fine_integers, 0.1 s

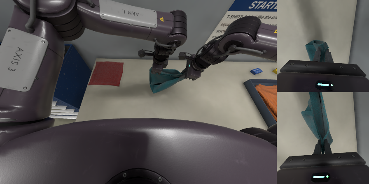R 447 -255 223, 24 11 -96, 95 -22 22, 9. L 480 -97 224, 23 4 -97, 95 -21 21, 14. Base. Head 0 63. Camera 119 -3 658, 45 0 -89, 0 -100 0
44681,-25524,22313,23613,19212,3995,947,47973,-9704,22416,23378,18959,3029,1390,0,0,0,-10,10998

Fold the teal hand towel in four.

45599,-27292,22287,22339,20465,3979,570,46967,-11146,22396,22100,20159,3071,796,0,4,-1,7,10994
